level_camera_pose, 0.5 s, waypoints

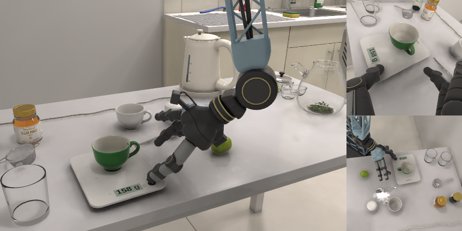R -31 403 692, -72 68 14, 7 -14 99, 104, tips 0 -65 176, 30 125 157, 0 62 178, -30 124 157. Camera 1202, 0 40 92, 100 -1 0
R492601423428568514507486599104t500500500i500500500m500500500r500500500

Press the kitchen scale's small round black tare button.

R502591428428568515507486599092t500505500m500492499
